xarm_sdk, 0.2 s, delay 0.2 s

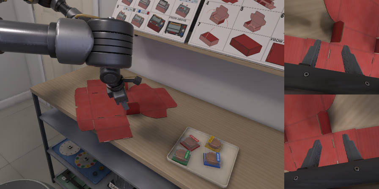R 587 -123 902, 40 24 -88, -16 -93 -33, 45. L 636 174 900, 45 -36 -82, -17 -93 32, 45. Base. Camera 269 -829 1417, 42 74 -52, 89 -46 7
right.set_servo_cartesian([587.0, -123.2, 902.0, -159.7, -19.4, -16.9])
right.set_gripper_position(346)
left.set_servo_cartesian([636.3, 173.9, 900.3, 159.0, -28.5, 0.3])
left.set_gripper_position(346)
base.move(0.0, 0.0, 0.0)

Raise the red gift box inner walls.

right.set_servo_cartesian([524.3, -188.3, 871.0, -173.4, -20.0, -12.2])
left.set_servo_cartesian([600.6, 256.6, 871.2, 173.4, -30.0, -6.8])
